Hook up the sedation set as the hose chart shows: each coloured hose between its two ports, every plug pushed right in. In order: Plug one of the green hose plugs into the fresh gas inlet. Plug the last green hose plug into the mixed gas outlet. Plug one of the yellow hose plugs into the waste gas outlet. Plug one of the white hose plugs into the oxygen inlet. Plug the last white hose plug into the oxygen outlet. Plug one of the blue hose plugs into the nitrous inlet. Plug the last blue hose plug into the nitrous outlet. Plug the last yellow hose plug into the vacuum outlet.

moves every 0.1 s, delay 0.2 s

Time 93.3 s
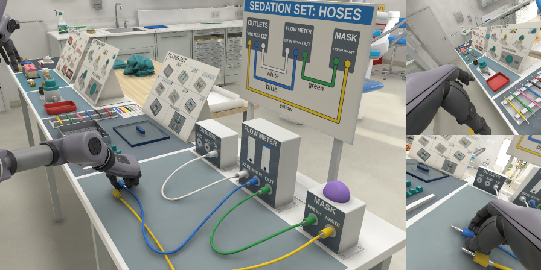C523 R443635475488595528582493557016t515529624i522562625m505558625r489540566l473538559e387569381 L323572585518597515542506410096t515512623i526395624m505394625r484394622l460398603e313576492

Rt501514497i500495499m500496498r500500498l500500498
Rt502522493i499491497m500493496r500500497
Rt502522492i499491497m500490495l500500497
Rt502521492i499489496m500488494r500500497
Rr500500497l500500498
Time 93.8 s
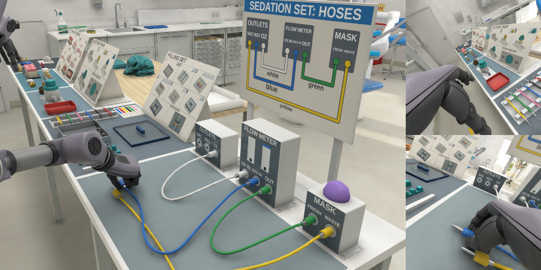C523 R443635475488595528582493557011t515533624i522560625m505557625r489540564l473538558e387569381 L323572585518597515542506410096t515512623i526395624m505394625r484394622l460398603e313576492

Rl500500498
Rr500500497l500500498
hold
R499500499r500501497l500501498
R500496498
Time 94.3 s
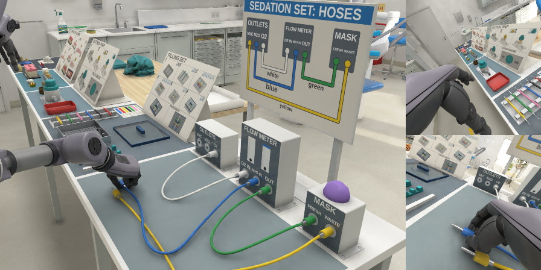C523 R443635475488595528582493557010t515533624i522560625m505557625r489540559l473538554e387569381 L323572585518597515542506410096t515512623i526395624m505394625r484394622l460398603e313576492

R501489498500502500500t501517494i499491497m500489495r500501498l500501498
R503479498500504500500t501514496i499493498m500491496r500501499l500501498
R504472498499506501500r500501499
R509472502499511501500r500501499l500501499
R514477509500518500500t501516495i499492497
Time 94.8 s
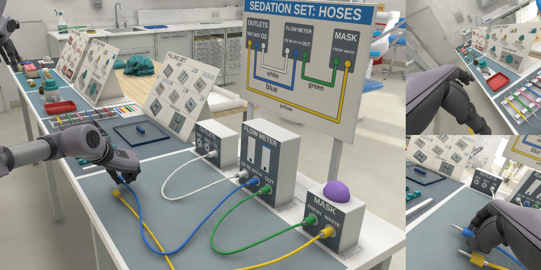C523 R444627474489595528585495552011t515532624i522559625m505556625r488542556l472540551e386568379 L323572585518597515542506410096t515512623i526395624m505394625r484394622l460398603e313576492

R520485517500524500500t501518494m500490495
R523491522499528501500t502521493i499491497m500489495
R526493524499531501500t502522492i499490496m500488494
R526494525499531501500
R526496525499532501500t502521492
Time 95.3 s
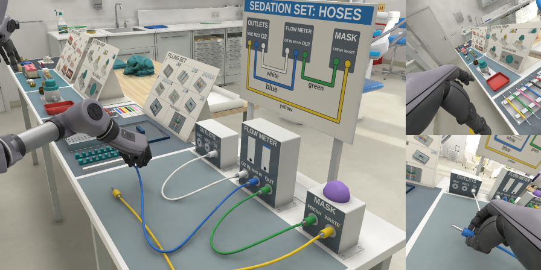C523 R455619482500596530599497510010t515532624i522559625m505556625r488543556l472540551e385576397 L323572585518597515542506410096t515512623i526395624m505394625r484394622l460398603e313576492

R526498525500532501500
R527501526500532501500
R528503526499532501500
R527504525499531501500
R526505525500530501500
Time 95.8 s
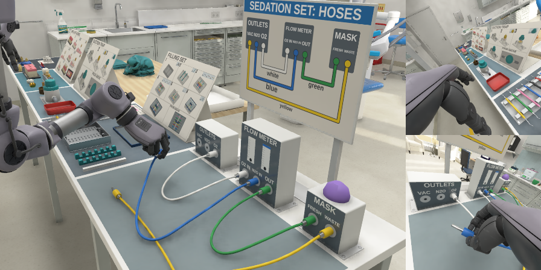C523 R469619496514596525588499453010t514532624i522559625m505556625r488543556l472540551e396581427 L323572585517597515542506410096t515512623i526395624m505394625r484394622l460398603e313576492

R525507523500526501500
R523508519500520500500
R518508513500514500500
R511507508500507500500
R506504503500502500500
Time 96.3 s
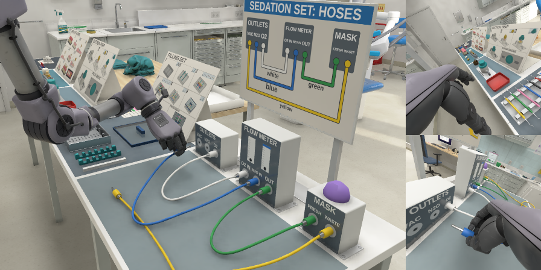C523 R482623506523596517560500420010t514532624i522559625m505556625r488543556l472540551e411576450 L323572585518597515542506410096t515512623i526395624m505394625r484394622l460398603e313576492

R502501501t502518494i499492497m500489495
Rt502514496i500494498m500491496
hold
R500500501
R505501503499501501500
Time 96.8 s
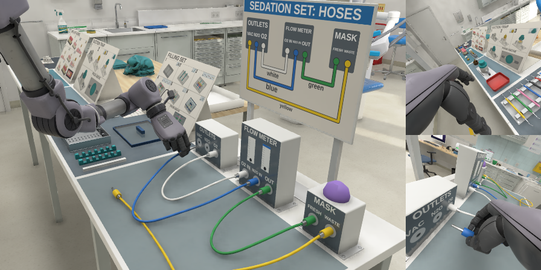C523 R484624507523596517559500419011t515532624i522559625m505556625r488543556l472540551e413575452 L323572585518597515542506410096t515512623i526395624m505394625r484394622l460398603e313576492

R511501506499503502500
R518501511498504503500
R520502513497504504500t502516495
R518501511498503503500
R514500508499502502500t502519494i499492498m500489495
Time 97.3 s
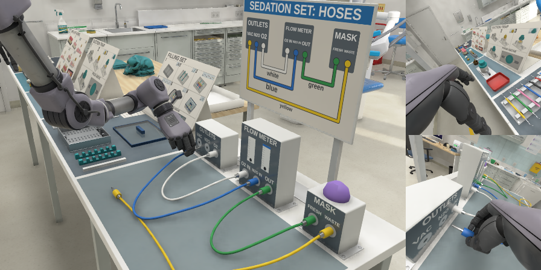C523 R490625511520597513554500416011t515532624i522559625m505556625r488543556l472540551e420570460 L323572585518597515542506410096t515512623i526395624m505394625r484394622l460398603e313576492

R509500504t502516495i499493498m500490495
R505500503t502515495i500494498m500491495
R502500502
hold
hold
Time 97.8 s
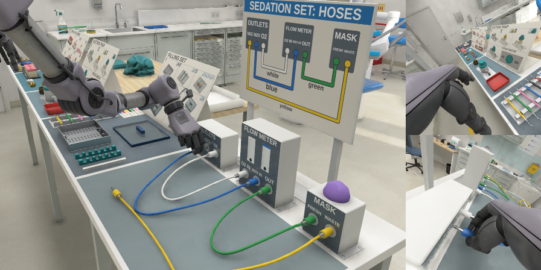C523 R494625514518598511553500415011t515532624i522559625m505556625r488543556l472540551e424566465 L323572585518597515542506410096t515512623i526395624m505394625r484394622l460398603e313576492

hold
R504499502t502521493i499491497m500488495
R507498505501500500500t502522492i499490496m500488494
R509496507501500499500
R510495508t504525490i499488495m500486492
R510496509501501499500t504528488i499487495m500484491
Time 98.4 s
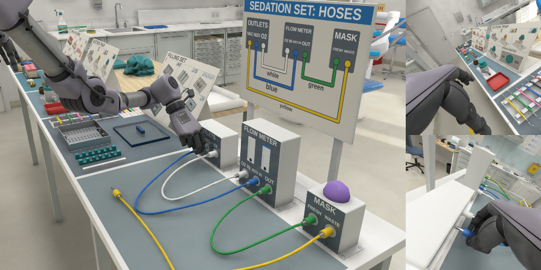C523 R496625515518598512553500415010t514532624i522559625m505556625r488543556l472540551e426564467 L322572584517597514542506410096t515512623i526395624m505394625r484394622l460398603e313576492

R510495510502501498500t505531486i499485494m500483490
R512493511502501498500
R513493512t505531486m500484492
R514494511
R513495510
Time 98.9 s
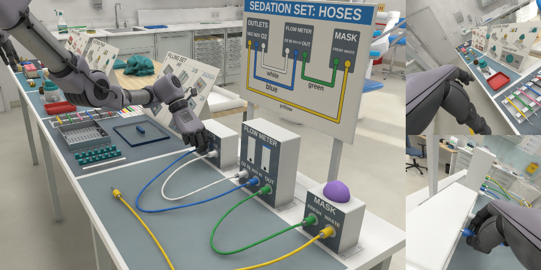C523 R499624517519598511551500414010t514534624i522559625m505557625r488543556l472540551e428561471 L322572584517597514542506410096t515512623i526395624m505394625r484394622l460398603e313576492

hold
R510494509
hold
hold
R508495507t503516494i499492497m500491496
R506496506t501500500i500499500m500499500
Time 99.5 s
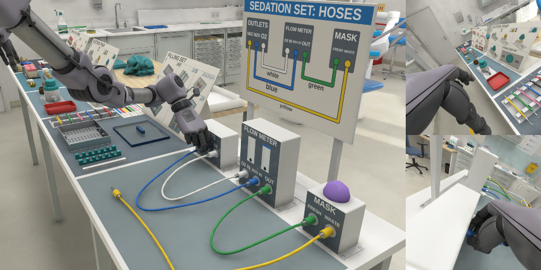C523 R499625517518598511551500414010t513534624i522559625m505557625r488543556l472540551e429559472 L322572584517597514542506410096t515512623i526395624m505394625r484394622l460398603e313576492

R505497504501498499500t500499500i500501500m500501500
R503498502
R501500501500499500500t500500499i500501500m500501500
R499500499500499500500t500499500m500501500
R498495498500498500500t500496500i500505500m500506500r500500501
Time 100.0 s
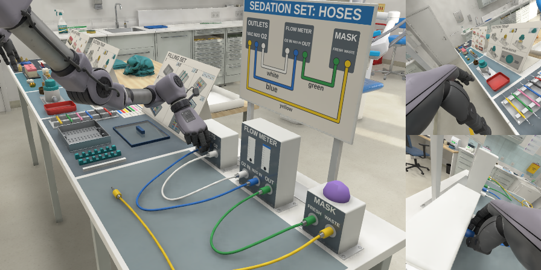C523 R499625517518598511552500415014t513531624i522561625m505559625r488543556l472540551e428561470 L323572585517597515542506410096t515512623i526395624m505394625r484394622l460398603e313576492

R495490496500496500500t501492501i501509500m500512500r500498505l500499504
R489483491500492500500t501494501i501507500m500510500r500499505
R482481483500487499500t501497500i500503500m500504500r500499505l500499504
R475487471500479498500t501500500r500499505l500499504
R469494461500473498500i500499500r500499505l500499504
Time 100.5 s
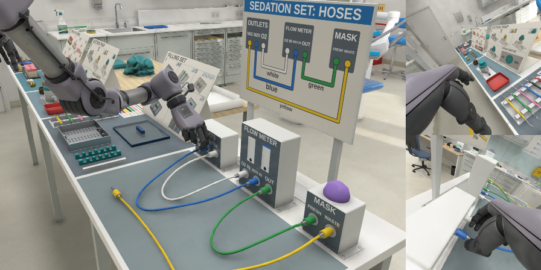C523 R495618513517597514562500422030t514524624i522569625m505570625r488541561l473539555e423569460 L323572585518597515542506410096t515512623i526395624m505394625r484394622l460398603e313576492

R465499454501469498500
R464501452501467498500l500499502
R464502451501466498500r500500501
R464502452501465498500
R465501452502466499500
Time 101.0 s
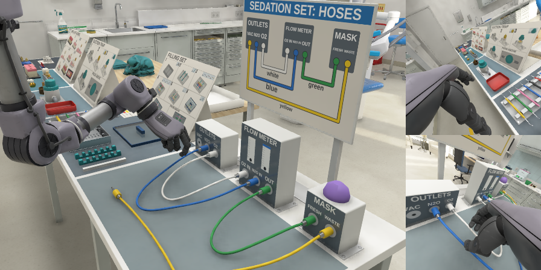C523 R476617489510597523595497468029t515525624i522568625m505568625r489540566l473537559e404581417 L323572585518597514542506410096t515512623i526395624m505394625r484394622l460398603e313576492

R465501453502466499500
R464501453503466499500
R464502453503466500500
R466504457503467500500
R470505466503472501500
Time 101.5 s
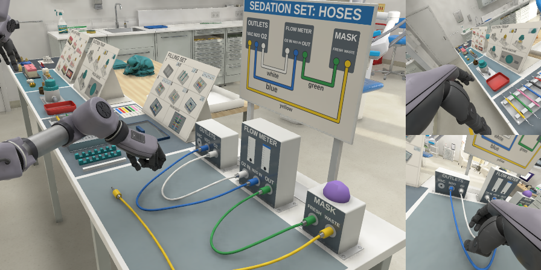C523 R457617464496596528595495530029t515525624i522568625m505568625r489540566l473537559e401563369 L323572585518597514542506410096t515512623i526395624m505394625r484394622l460398603e313576492

R479506480502481501500
R488507490501488501500
R495505496
hold
hold
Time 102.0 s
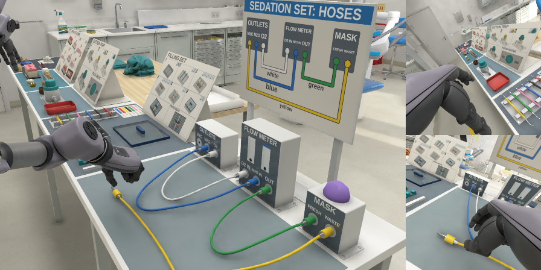C523 R447620454487595528581494558029t515525624i522568625m505568625r489540566l473537559e407548354 L323572585518597515542506410096t515512623i526395624m505394625r484394622l460398603e313576492

hold
R497507504
R494515509
R490522514500501499500
R489526516499502499500
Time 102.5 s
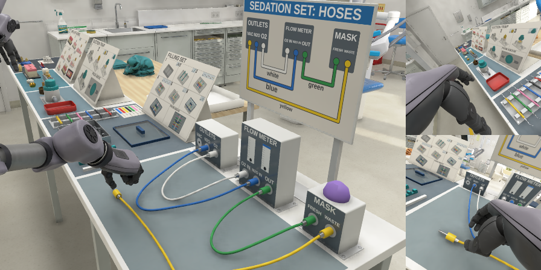C523 R446623455487595528581494558029t515525624i522568625m505568625r489540566l473537559e402552357 L323572585518597515542506410096t515512623i526395624m505394625r484394622l460398603e313576492

R490525514
R493520510
R497514504
R499509502
hold
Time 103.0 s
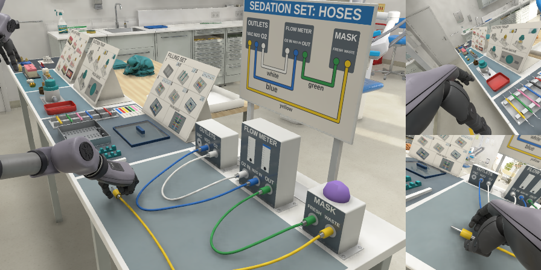C523 R442634461488595527582494557029t515525624i522568625m505568625r489540566l473537559e389561368 L323572585518597515542506410096t515512623i526395624m505394625r484394622l460398603e313576492

R500501500
Rt500501500
hold
Rt500502500i500499500m500499500
Rt500505500i500496500m500496500
Ri500496500
Rt500505500i500495500m500496500
Rt500504500i500495500m500496500
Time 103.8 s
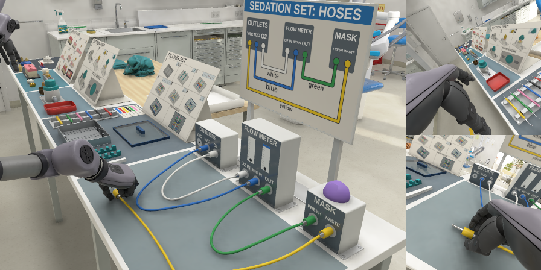C523 R442635462488595527582494557022t515529624i522565625m505565625r489540566l473537559e389562369 L323572585518597515542506410096t515512623i526395624m505394625r484394622l460398603e313576492

Rt500504500i500495500m500496500
Rt500504500i500495500m500496500
Rt500499500i500501500m500496501
Ri500501500m500496501
Rm500495500
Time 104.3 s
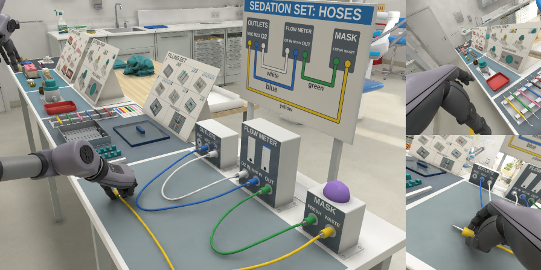C523 R442635462488595528582494557014t515532625i522561626m505560625r489540566l473537559e389562369 L323572585518597515542506410096t515512623i526395624m505394625r484394622l460398603e313576492

Rt500506499i500496499m500499499
Rt501516496i499492498m500496498r500500498l500501498
Rt502523492i499489496m500493496r500500497l500500497
Rt503523491i499488496m500490495
Ri499487496m500489495r500500497l500500498
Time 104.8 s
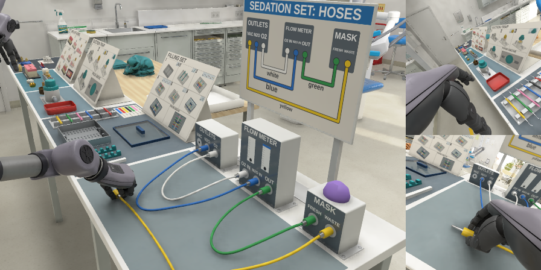C523 R442635462488595528582494557011t515534624i522561625m505559625r489540564l473538558e389562369 L323572585518597515542506410096t515512623i526395624m505394625r484394622l460398603e313576492

Rt503521492r500500497l500500498
Ri499487495l500500498
Rr500500497l500500498
hold
R499500499r500501497l500501498
